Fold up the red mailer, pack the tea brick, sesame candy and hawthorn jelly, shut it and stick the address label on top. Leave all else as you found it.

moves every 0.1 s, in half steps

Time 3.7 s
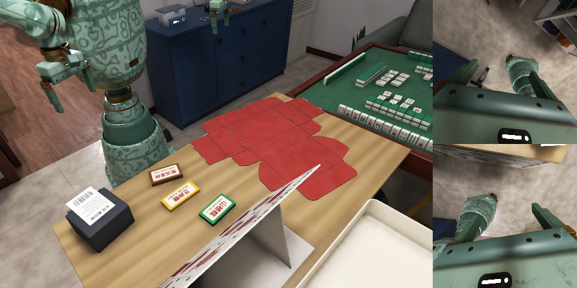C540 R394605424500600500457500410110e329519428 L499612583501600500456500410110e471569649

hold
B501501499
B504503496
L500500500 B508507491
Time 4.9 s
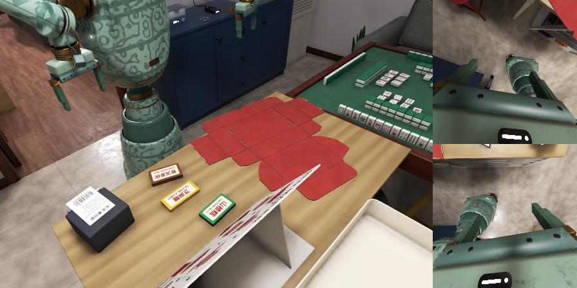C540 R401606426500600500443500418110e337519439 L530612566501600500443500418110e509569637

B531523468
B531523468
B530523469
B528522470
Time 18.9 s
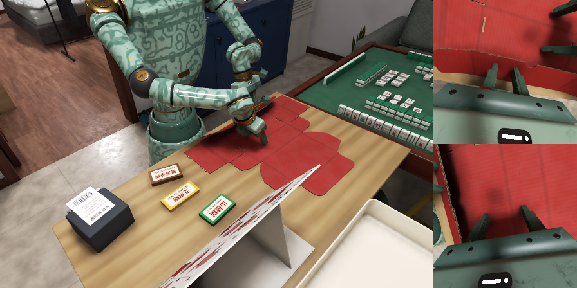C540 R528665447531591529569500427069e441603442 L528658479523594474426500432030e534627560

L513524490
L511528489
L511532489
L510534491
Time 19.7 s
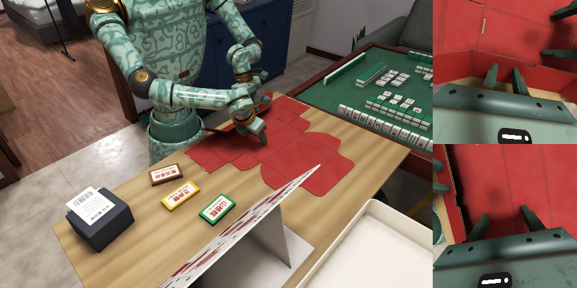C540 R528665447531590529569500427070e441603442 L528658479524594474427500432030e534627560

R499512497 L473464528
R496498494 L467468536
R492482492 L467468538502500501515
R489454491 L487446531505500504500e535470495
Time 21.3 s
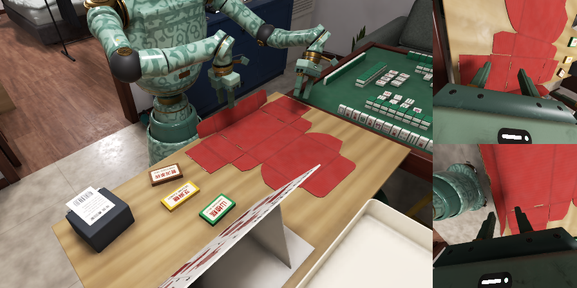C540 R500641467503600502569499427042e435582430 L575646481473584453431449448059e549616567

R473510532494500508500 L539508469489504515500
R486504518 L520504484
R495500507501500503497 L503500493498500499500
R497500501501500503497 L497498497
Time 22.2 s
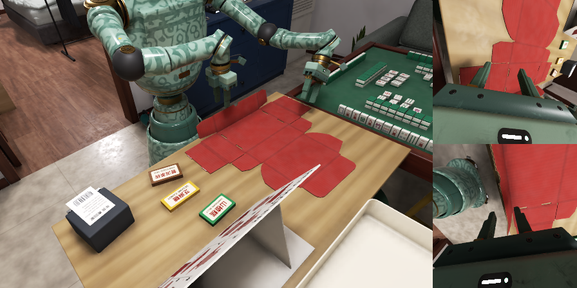C540 R498642470500600500569500427039e437581431 L578647478468581450433444451059e549612560

R509542499500506500494
R510564496500504500500
R510578491500502500483
R511570489
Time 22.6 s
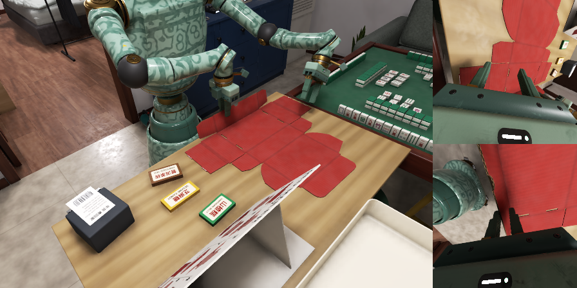C540 R500655469499600500566501425016e438590434 L578647478468581450433444451059e549612560

R509548489
R505524493
hold
hold
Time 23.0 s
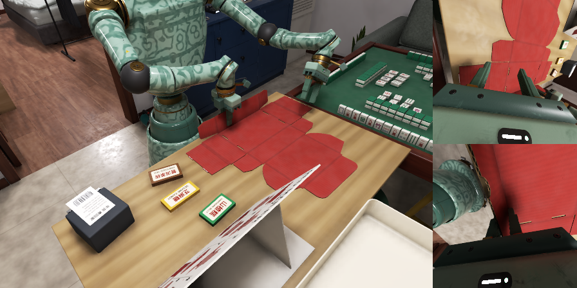C540 R502662467500600500566500425016e438594435 L578647478468581450433444451059e549612560

R500498500498500499484
hold
hold
R499500502
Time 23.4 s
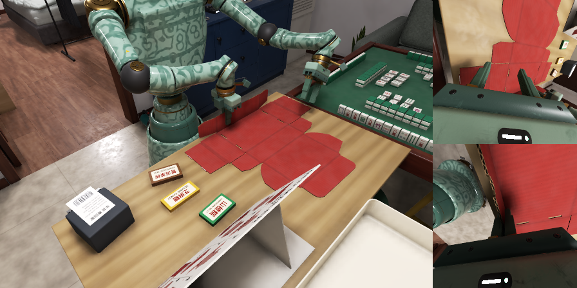C540 R502662467500600500566500425003e438594435 L578647478468581450433444451059e549612560

hold
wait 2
R500498500503500497500
R498496499507500494500
R498494499508500491500
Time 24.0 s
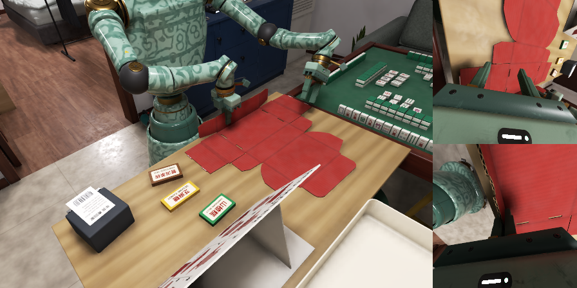C540 R502661467502600502566500425003e436594435 L578647478468581450433444451059e549612560

R496492498509500489500 L498502499
R496494498508500491500 L498522490500502500500
R498496499507500494500 L496544479500504500500
L492550473500504500500
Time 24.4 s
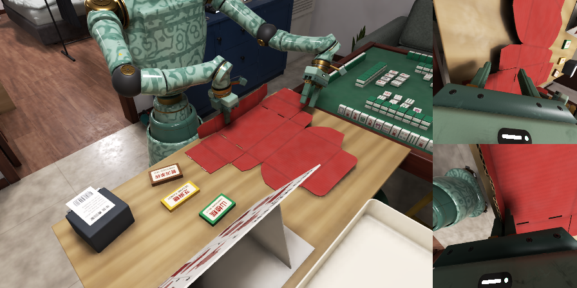C540 R501660467508599507566500425003e432595433 L578652475467581451433443452059e548612557

R500500500503502497500 L485546470
L471528466501502498500
L463512465
R499502502500500500500 L470500472
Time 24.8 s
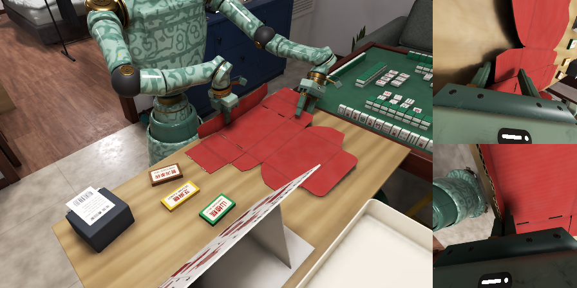C540 R501660467508599507566500425003e432595433 L572659468466581452431444453059e545613550

R501504503497500503500 L479490483
R503506503495500507500 L483488489
R502506505492498509500 L483486489
R502506505492498508500 L482474486506498492500
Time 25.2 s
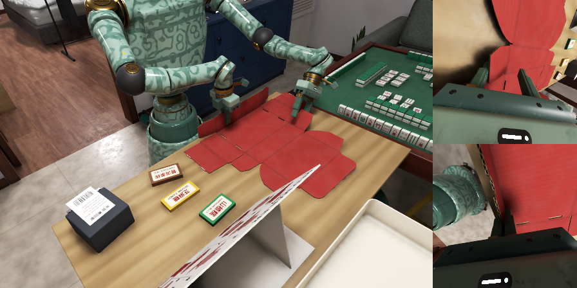C540 R502661467503600502565500424003e436594434 L568657465467581452431444453059e543613549

R501504503495498507500 L479464483513496484500
L470468474517496479500
L461482464520494478500
L456498460520494478500
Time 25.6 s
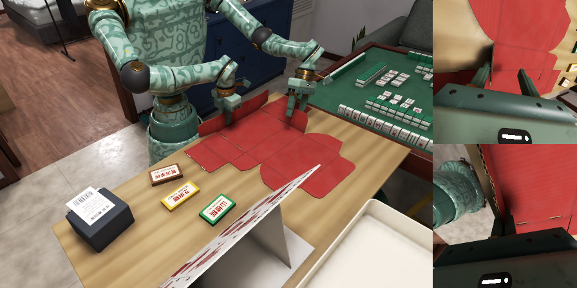C540 R502662467500600500566500424003e438594435 L562651459481591462426462444059e542611545

L456510460520496478500
L458526465517496479500
L465536470514496482500
L476538479510496487500
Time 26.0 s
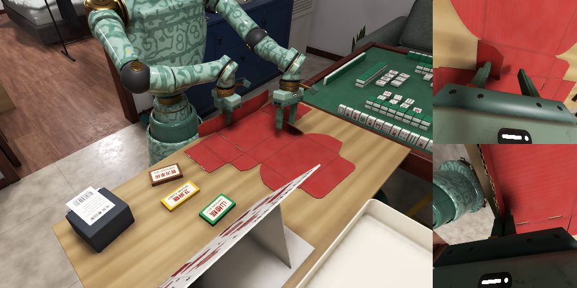C540 R502662467500600500566500425003e438594435 L553656451497597475424482438059e535609534

L486536487506498492500
L492530494
L496518498
L501494503
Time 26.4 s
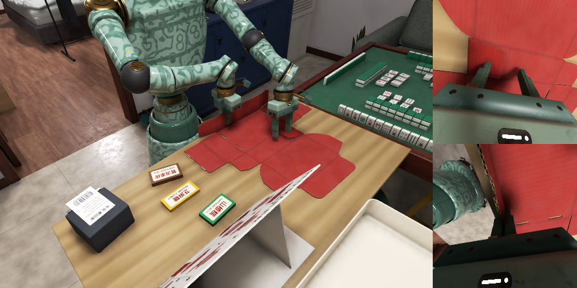C540 R502662467500600500566500425003e438594435 L551662449501597478424486437059e532609531

L508474508500500500500
L515460515503500497500
L523460523506498496500
L530470526508498492500
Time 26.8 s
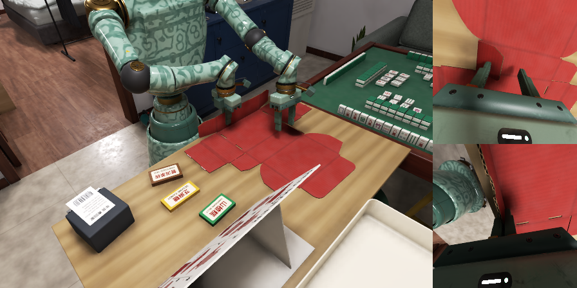C540 R502662467500600500566500425003e438594435 L554655452503598480424489436059e535608533

L534476534508500491487
L514464549511510494500
L492450566516520498476
L475454574516528498500
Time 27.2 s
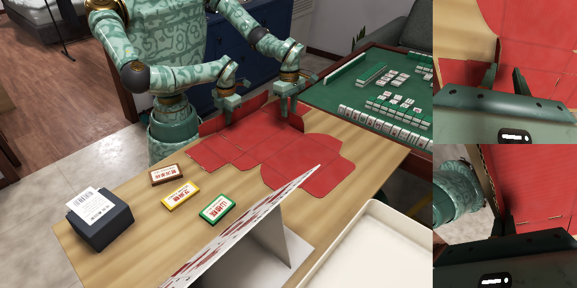C540 R502662467500600500566500425003e438594435 L558647462507599488419498441035e539609538

L467470577513530501492
L463484578510532502500
L459494576510532502492e538500564
L455500576509532504500e549482569
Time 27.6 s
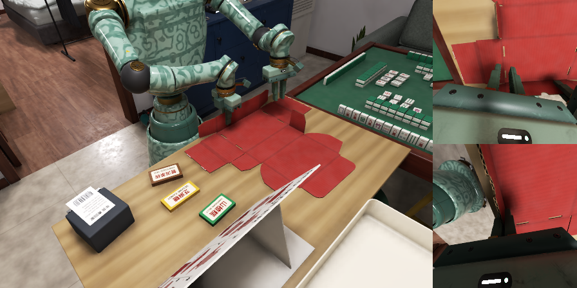C540 R502662467500600500566500425003e438594435 L550643479506600493408503462019e545612551

L454500578508532506493e544482566
L457500577507532505500
L457500575507532505495
L455500575507532505500
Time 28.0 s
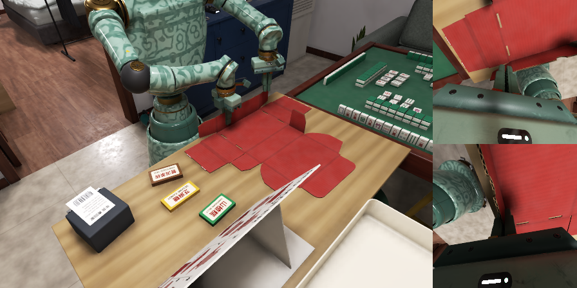C540 R502662467500600500566500425003e438594435 L541642495503600496401502485004e553610565

L455500575507532503495e522482551
L465498561507526503500
L476498542505518504500
L486500522503510503500
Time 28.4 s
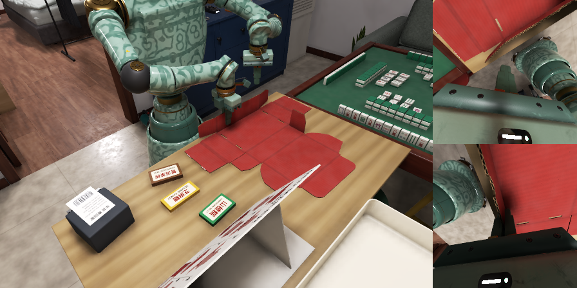C540 R502662467500600500566500425003e438594435 L534642508501600499400501505000e556607575

hold
hold
hold
L500514500
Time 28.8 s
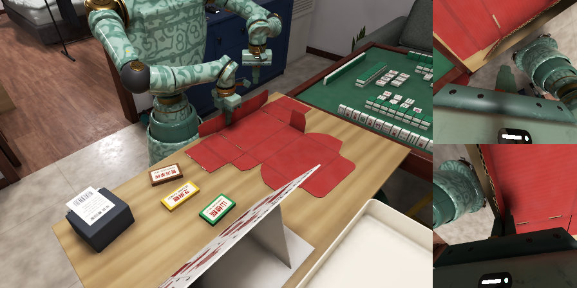C540 R502662467500600500566500425003e438594435 L533642509500600500400500507000e556607575

L500530500
L499548502
L506556500500504500500
L527540498498514499500e475536513
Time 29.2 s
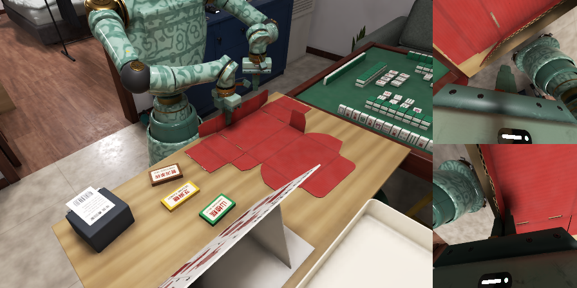C540 R502662467500600500566500425003e438594435 L534652509500600501400500508000e552614577

L550518495498524499500e483522508
L555504482500530500500e492508492
L550500469498530499500e494504474
L538498455499530497500e491504459
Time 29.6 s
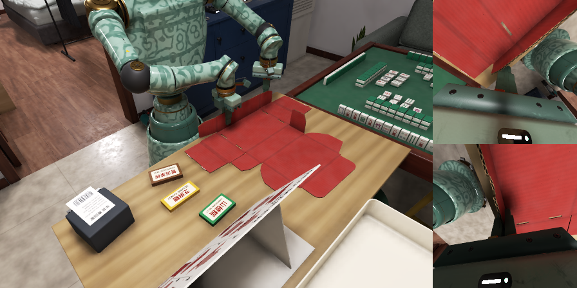C540 R502662467500600500566500425003e438594435 L545655505499600500404499528000e549617576

L527498446499530497500e488504445
L510498439499530497500e484504439
L495498439498530499500e480502439
L478496445498528499500e478502445
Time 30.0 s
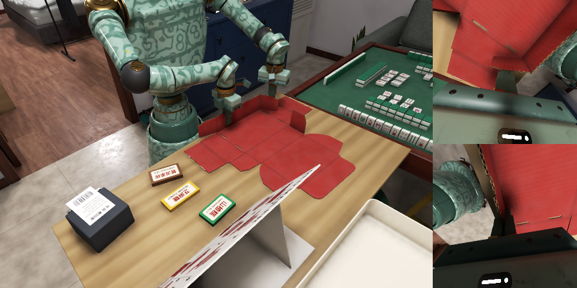C540 R502662467500600500565500424003e438594435 L548655493500600500413500550000e546618563

L464498452498528499500
L453498463498530499500
L445498477500530500500
L442498493500526500500
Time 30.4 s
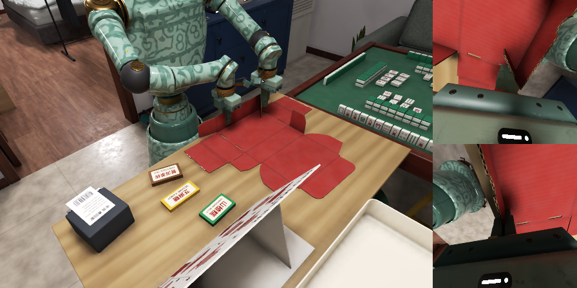C540 R502662467500600500566500425003e438594435 L538655484500600500427500568000e542618554

L448498504498522499500
L459500511500514500500e508496506
L473500512e512492507
L497498501e506494502
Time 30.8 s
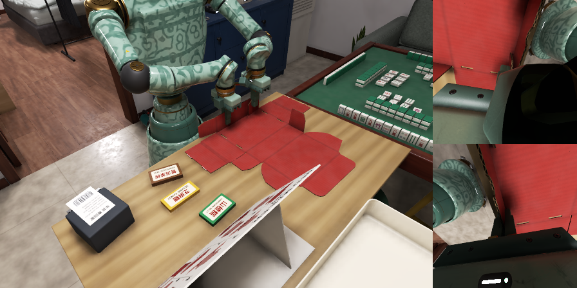C540 R501662468500600500567500426003e438594435 L530655486501600500435501576000e542618555

L519496491
L543490490
L557484498
L554474510
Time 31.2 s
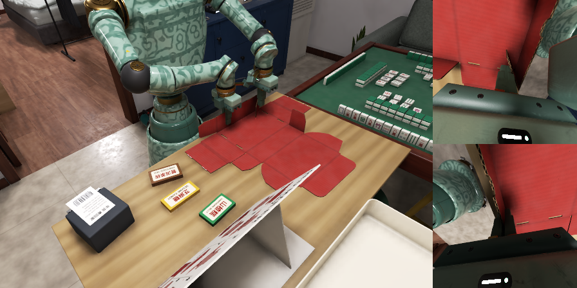C540 R502662467500600500566500425003e438594435 L538653484500600501435500576000e544615554

L538466518498500499528
L491456511
L443454502500500500520
L420480503
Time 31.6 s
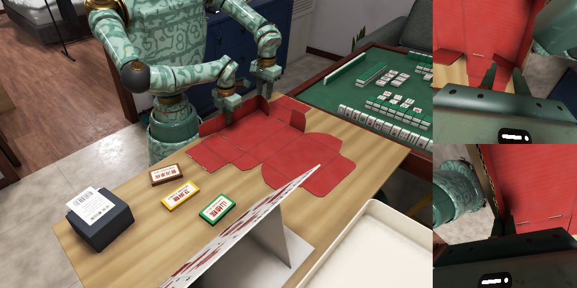C540 R502662467500600500566500425003e438594435 L537644486501600499435501576035e549609555

L420514510502500501496e487514490
L446552510e466546503
L479578504499500502485e454562515
L496574500e458554517
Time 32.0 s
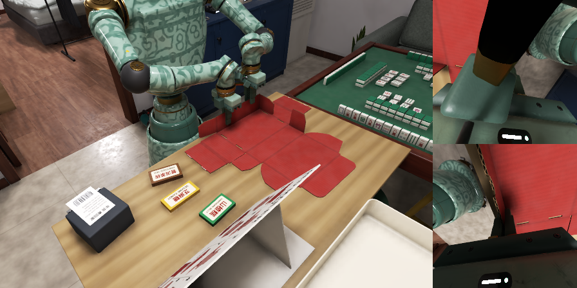C540 R502662467500600500566500425003e438594435 L526654488500600500435500576016e543617556

L500554500e469538511
L500526500
hold
hold
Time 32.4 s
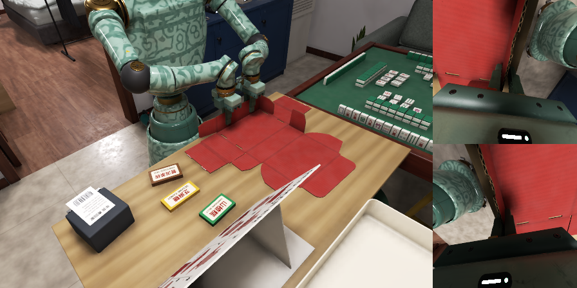C540 R502662467500600500566500425003e438594435 L526661488500600500435500576016e539622557

L499500502501500498484
hold
L500498500500500500500
hold
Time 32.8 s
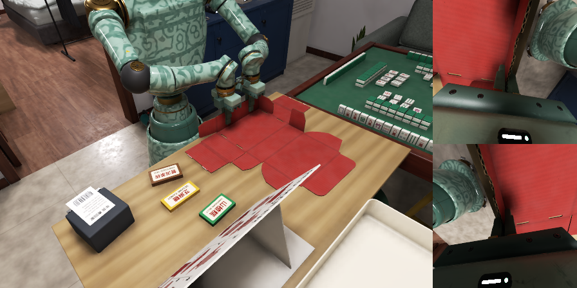C540 R502662468500600500567500425003e438594435 L526661488501600500434500575002e539622557

hold
hold
R501500498500502500522
hold
hold
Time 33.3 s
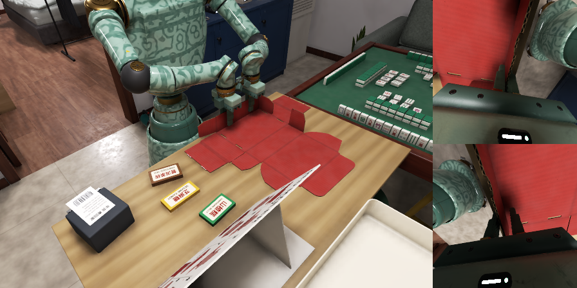C540 R502662467500600500566500425025e438594435 L526661488501600500435500576003e539622557

hold
R500492500
R501456503
R498420504500500500493
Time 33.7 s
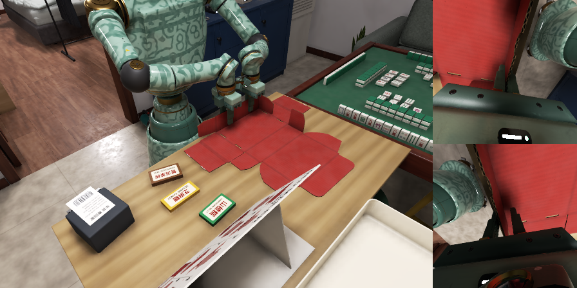C540 R502658467500600500566500425025e438592435 L526661488501600500435500576003e539622557

R477418497
R452436491500502500490
R427462487
R412484482499500502494
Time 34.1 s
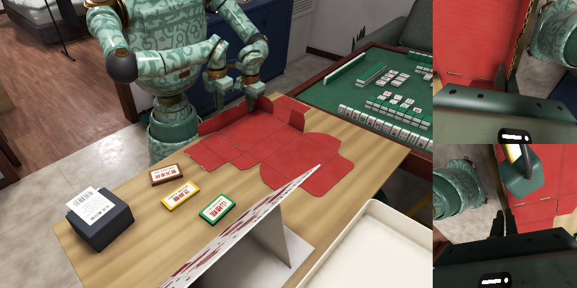C540 R493644466501600500565499424006e431582428 L526661488501600500435500576003e539622557

R422496484
R444498489
R469498496
R489500500
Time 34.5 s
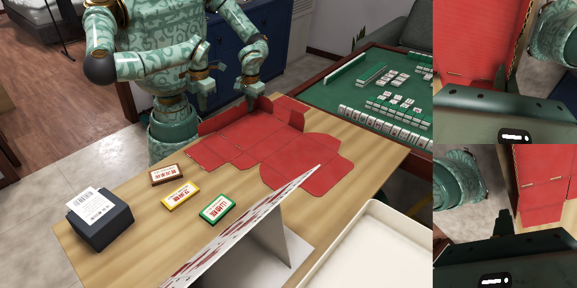C540 R480643463500600500565499424000e420581424 L526661488501600500435500576003e539622557

hold
hold
R497514501
R495530502
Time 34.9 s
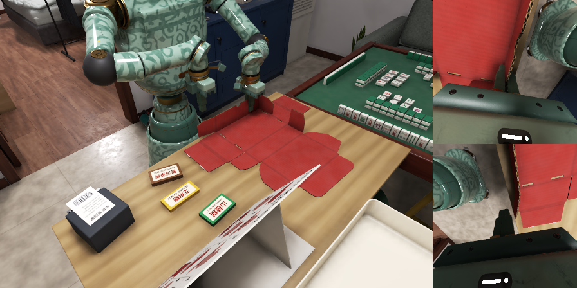C540 R480644463500600500565500424000e420581424 L526661488501600500435500576003e539622557

R493548501
R490556498
R491540475
R497518451
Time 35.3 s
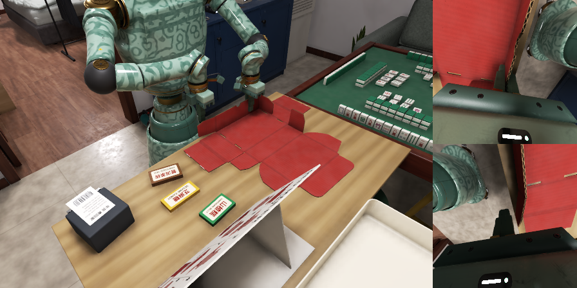C540 R478654461500600500566500424000e417588425 L526661488501600500435500576003e539622557

R509504443
R523500447
R538498455
R549498466
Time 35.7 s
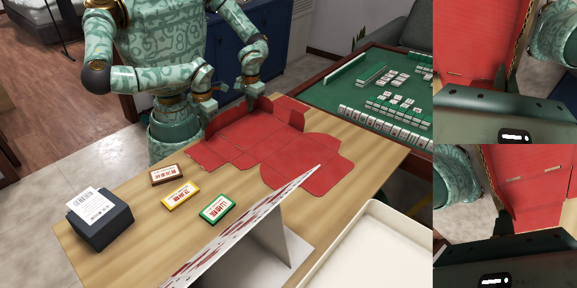C540 R483655449499600500566500424000e416588425 L526661488501600500434500575003e539622557

R556498480
R561498495
R557498513
R553498529
